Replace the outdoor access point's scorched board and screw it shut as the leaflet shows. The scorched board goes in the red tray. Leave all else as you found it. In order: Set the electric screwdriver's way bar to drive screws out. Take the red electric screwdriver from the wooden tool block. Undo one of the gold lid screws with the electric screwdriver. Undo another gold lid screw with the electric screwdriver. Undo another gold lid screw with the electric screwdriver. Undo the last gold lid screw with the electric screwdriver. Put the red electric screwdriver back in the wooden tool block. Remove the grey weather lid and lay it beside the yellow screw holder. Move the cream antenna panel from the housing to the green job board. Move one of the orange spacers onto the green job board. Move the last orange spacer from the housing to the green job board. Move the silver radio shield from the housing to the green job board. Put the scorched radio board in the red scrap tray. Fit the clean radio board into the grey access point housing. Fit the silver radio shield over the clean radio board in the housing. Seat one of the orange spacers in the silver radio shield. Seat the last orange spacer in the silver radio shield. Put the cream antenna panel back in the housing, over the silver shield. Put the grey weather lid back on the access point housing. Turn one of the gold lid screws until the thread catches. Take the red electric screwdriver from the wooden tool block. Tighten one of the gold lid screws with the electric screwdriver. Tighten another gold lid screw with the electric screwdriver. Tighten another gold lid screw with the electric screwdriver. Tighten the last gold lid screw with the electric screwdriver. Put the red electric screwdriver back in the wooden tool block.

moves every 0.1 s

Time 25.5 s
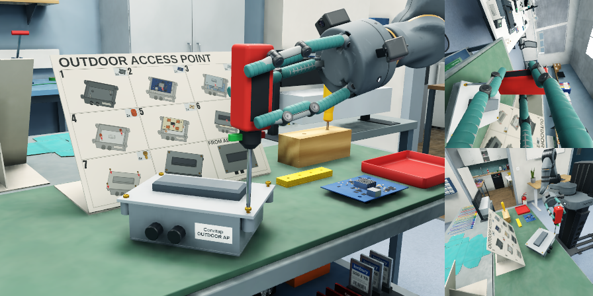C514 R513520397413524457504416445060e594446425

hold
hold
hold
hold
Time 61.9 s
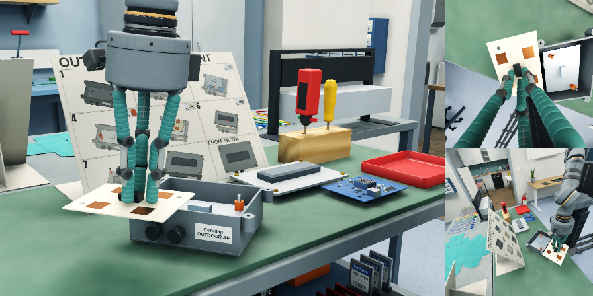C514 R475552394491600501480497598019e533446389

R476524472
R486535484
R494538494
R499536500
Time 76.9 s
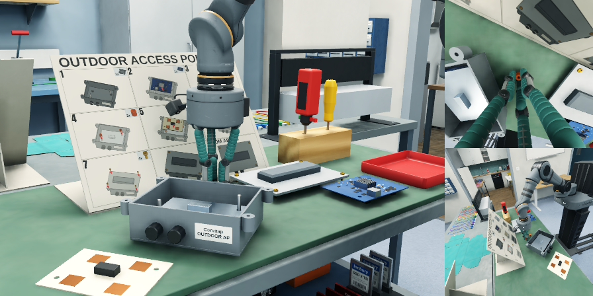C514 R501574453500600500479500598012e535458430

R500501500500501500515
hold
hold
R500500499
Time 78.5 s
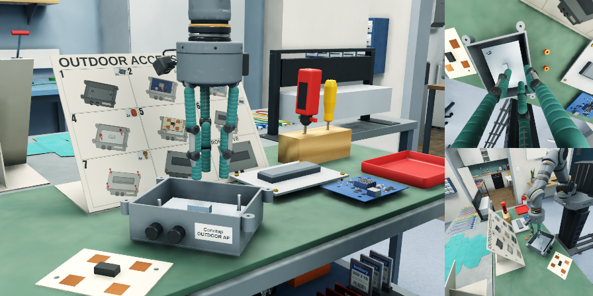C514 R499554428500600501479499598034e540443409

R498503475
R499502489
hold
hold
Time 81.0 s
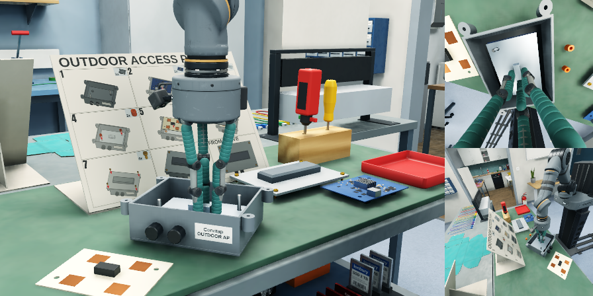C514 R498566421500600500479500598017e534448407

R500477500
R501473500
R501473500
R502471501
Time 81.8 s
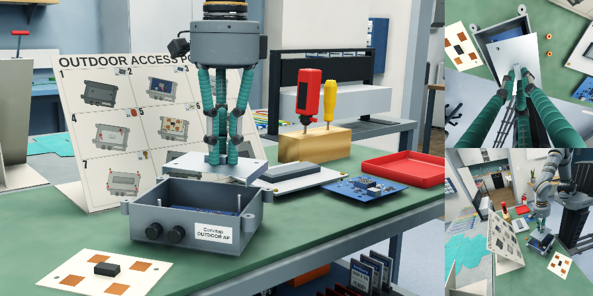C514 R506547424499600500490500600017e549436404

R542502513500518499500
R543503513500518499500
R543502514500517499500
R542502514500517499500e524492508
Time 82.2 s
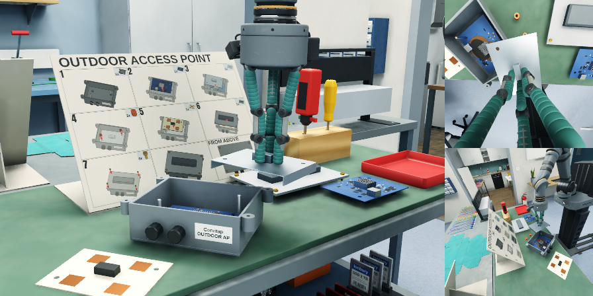C514 R525548429499600500517500598017e560432406

R541504513500517499500
R537510512500516499500
R530516509500515499500e503502509
R519526506500509499500e489508512
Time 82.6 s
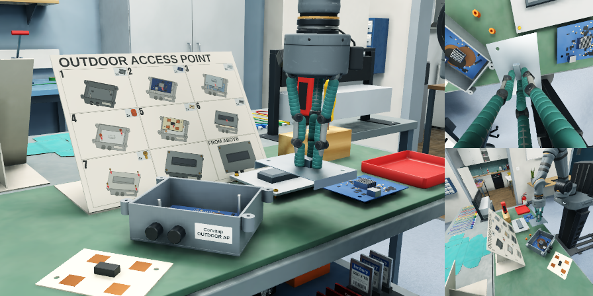C514 R541552434500600500541500591017e566430410

R510535503e479515517
R504536501e477519518
R501531501e480520514
R500523500e486516509
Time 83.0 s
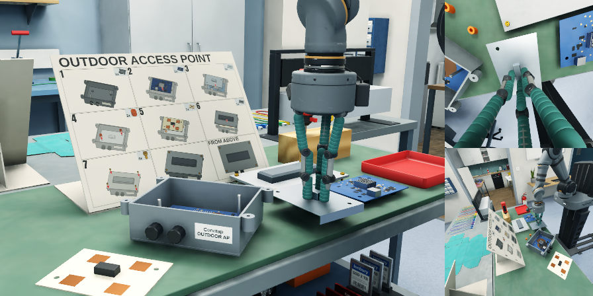C514 R544567435500600499544501590017e557438418

R500515499e492511505
R500507500
hold
hold
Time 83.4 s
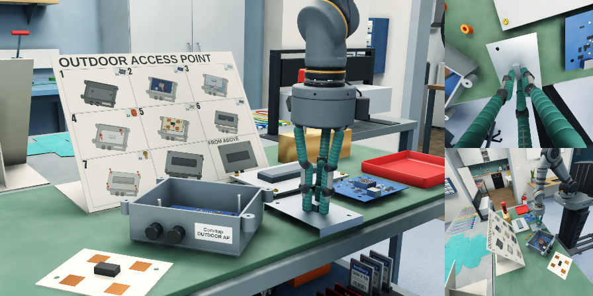C514 R544571435500600500543500590017e555441420

R500501500500500500517
hold
hold
hold
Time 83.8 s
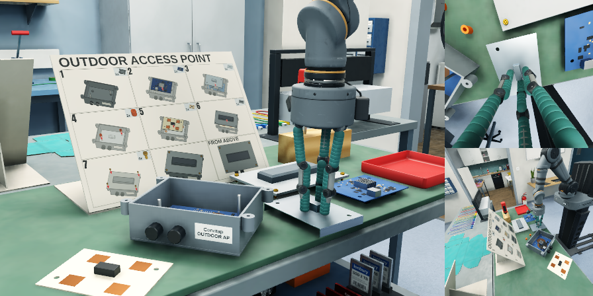C514 R544571435500600500544500590028e555441420

hold
hold
R500493500
R500479500e512488481
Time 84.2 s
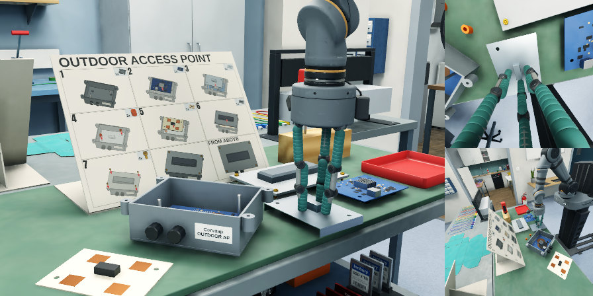C514 R544570435500600500543500590034e556440419

R498466499500500500518e518482471
R495459496e519481469
R486466495500495500500
R473481492499488500500
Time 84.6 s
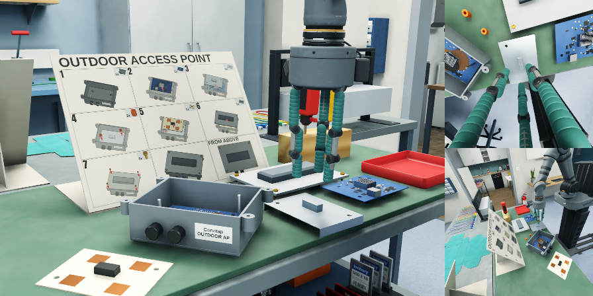C514 R541554434499600501541500591047e563433406

R464494488499483499500
R458501486500482499500
R456503485500482500500
R456503485500482501500
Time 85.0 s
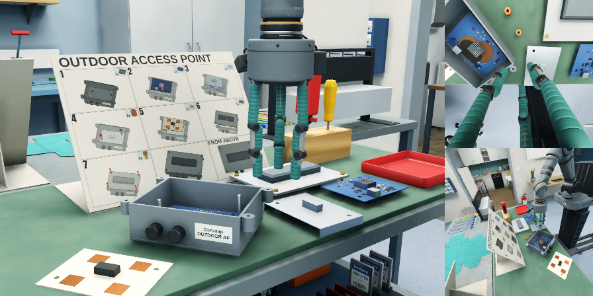C514 R524553429501600500516500599052e554436403

R456503485500482501500
R456503485499482501500
R460503486499483501500
R466502489500486501500
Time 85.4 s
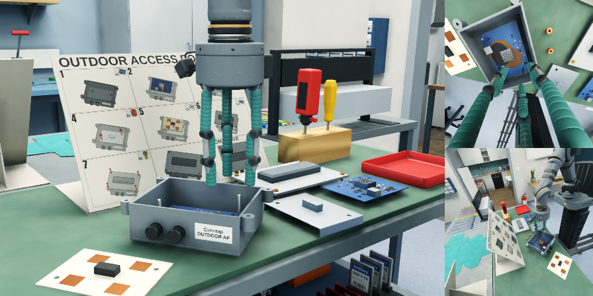C514 R505555423501600500489500599052e543441402

R476501492500490502500
R489501496
hold
hold
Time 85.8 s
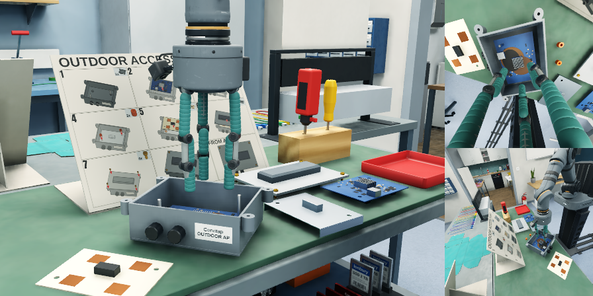C514 R499555421500600500480500598052e540443401

R501499500500500500500
hold
R500507500
R500519501
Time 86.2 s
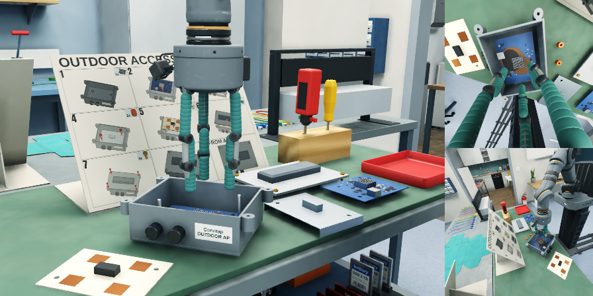C514 R499556421500600500480500598052e539444401

R500526501
R500527501
R500522501
R500516500
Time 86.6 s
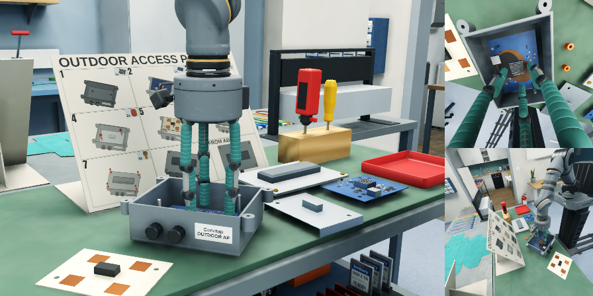C514 R499567421500600500480500598052e534449403

R500509500
R500504500
hold
hold
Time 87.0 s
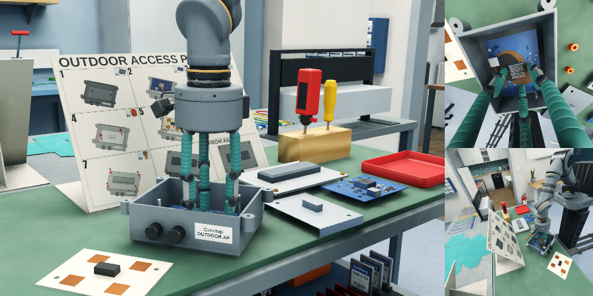C514 R499570421500600500480500598052e533451404

R500499500500500500475
hold
hold
hold
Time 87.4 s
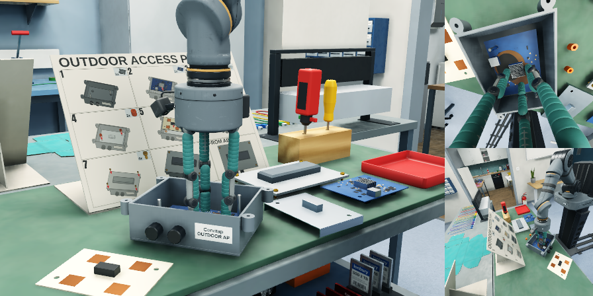C514 R499569421500600500480500598037e533451404

hold
hold
hold
hold
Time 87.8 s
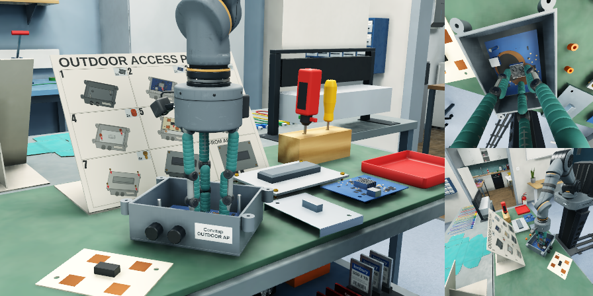C514 R499569421500600500480500598035e533451404

hold
hold
R500489500
R500477500
R500471500
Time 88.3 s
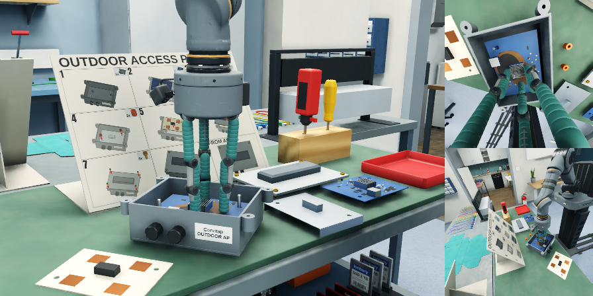C514 R499563421500600500480500598035e536448403

R501470501
R503469503
R509469507500498500500
R523479516500494500500
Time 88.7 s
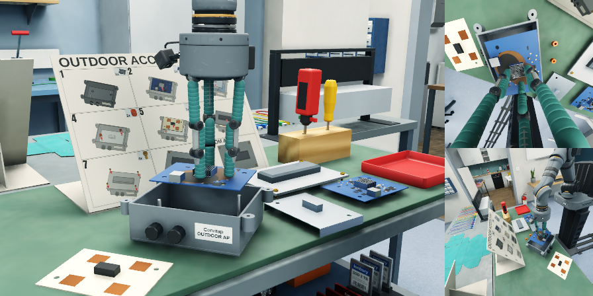C514 R502550423500600500477499597035e543441401

R537492527500491499500
R543499533499490499500
R544501534499490499500
R545501532500489499500
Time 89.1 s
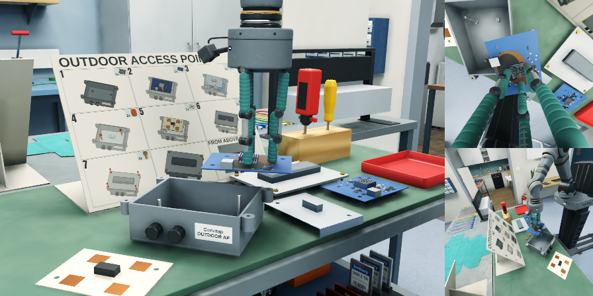C514 R521549437500600499462500593035e554436409

R545501532501489500500
R545501533501490500500
R545501533500490499500
R545501533500489499500
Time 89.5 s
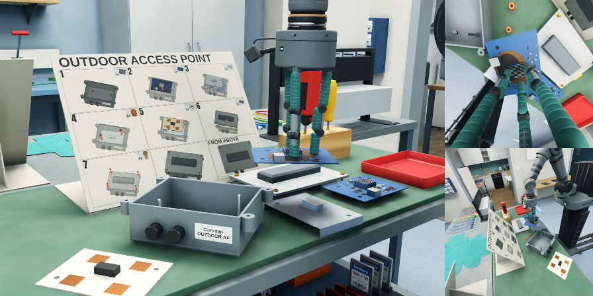C514 R541550451499600500448500585035e565433417

R544501532500489499500
R544501533500489499500
R545501533500490499500
R545501533500490499500
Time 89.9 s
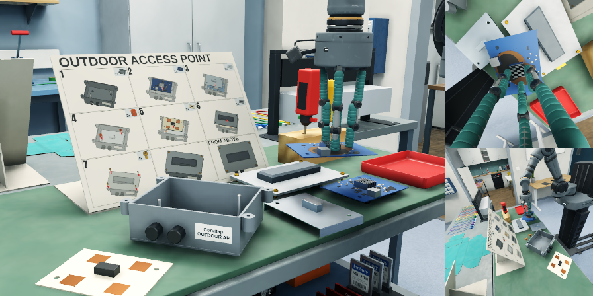C514 R561550465500600500434500575035e575432428

R545501532501489500500
R544501532501489500500
R544501532500489499500
R544501533500489499500
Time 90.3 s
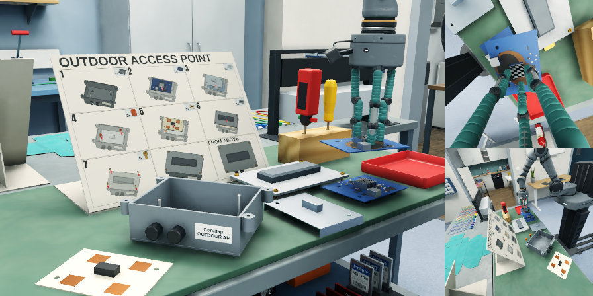C514 R581551479500600499422500563035e586433439

R545501533500490500500
R545501533501490500500
R545501532501489500500
R544502532501489499500
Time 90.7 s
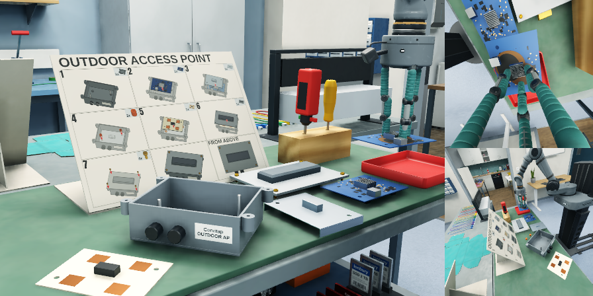C514 R601551493500600499413500550035e599436450

R542505531501490499500
R534516526501492500500
R524527518500494500500
R512527509
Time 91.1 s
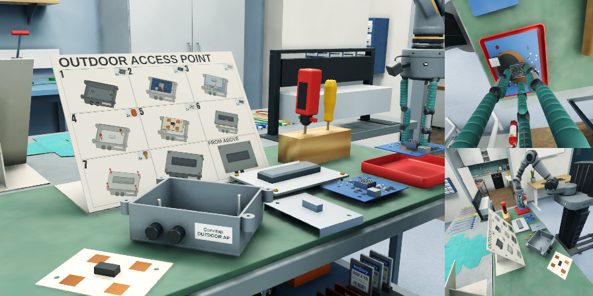C514 R614560503500600498408500540035e609442462

R503521503
R499510499
R499502499501500500500
hold
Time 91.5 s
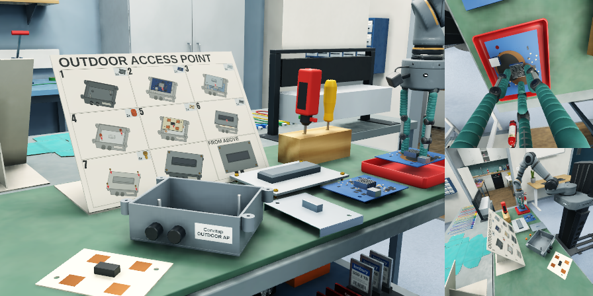C514 R614564503500600500408500540035e610445465

hold
R503506501
R507511503
R506514503
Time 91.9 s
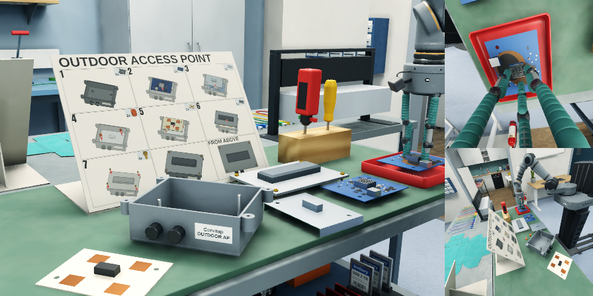C514 R616567504500600500408500540035e611446467

R502516501
R500514500
R499509499
R500504499
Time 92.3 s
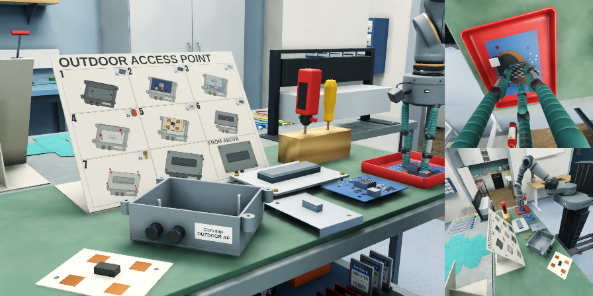C514 R616572504500600500408500540035e612450470

hold
hold
hold
R500500500500500500516
hold
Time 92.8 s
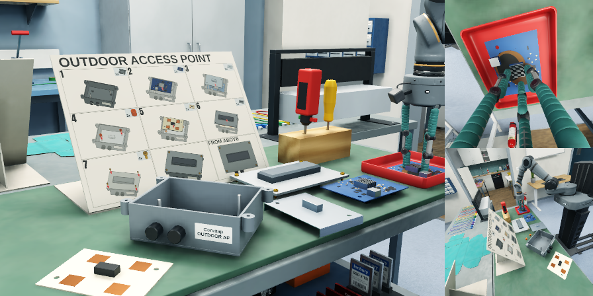C514 R616572504500600500408500540037e612450471

hold
hold
hold
hold
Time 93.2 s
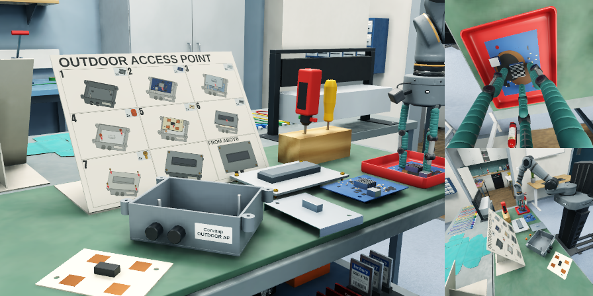C514 R616572504500600500408500540052e612450471

R500492500
R500477500
R498462498
R494453494
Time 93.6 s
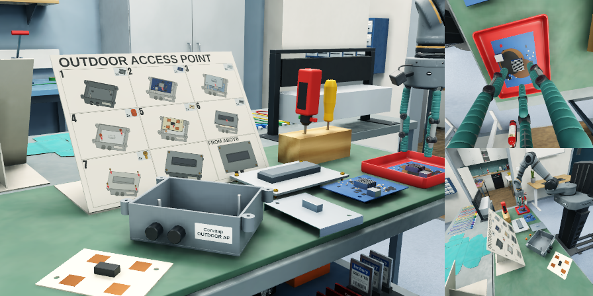C514 R616560503500600500408500540051e611444465

R484461485
R470480473
R460495465
R458501463
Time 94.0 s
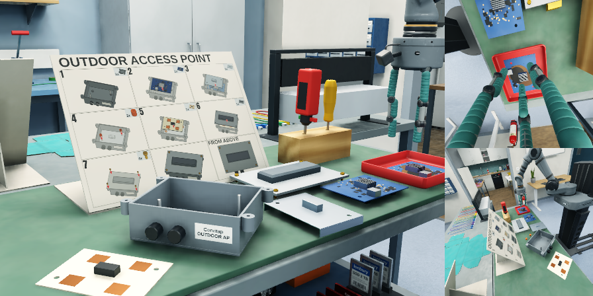C514 R602552492500600500408500540051e603436452

R459503462
R459503462
R460505463
R461509465
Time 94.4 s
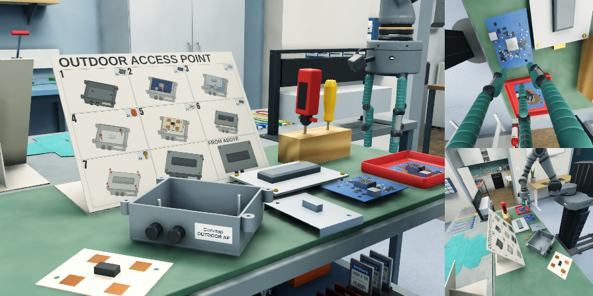C514 R584554475500600500408500540051e591433441

R470516472
R483522485
R494519495
R499509499
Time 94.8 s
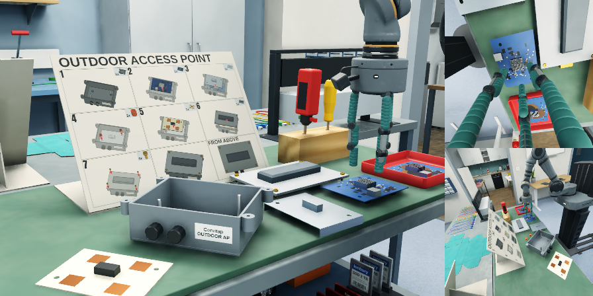C514 R578562470500600500408501540051e584435443

hold
hold
hold
R500511500
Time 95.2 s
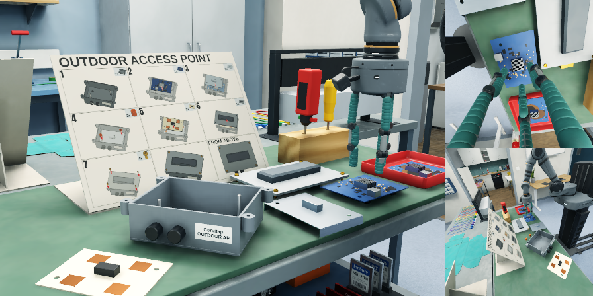C514 R578562470500600500408500540051e584436443

R499520499501499500500
R499520499
R499514499
R500507500
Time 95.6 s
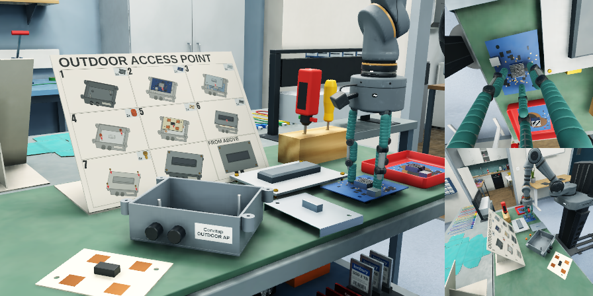C514 R577570469500600500408500539051e582440449

hold
hold
R500500499500500500476
hold
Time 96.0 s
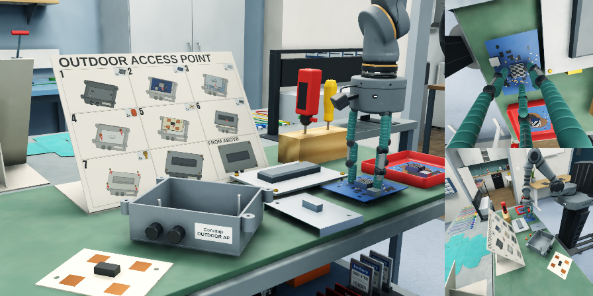C514 R577570469500600501408500539048e581441450

R500500500
hold
hold
hold
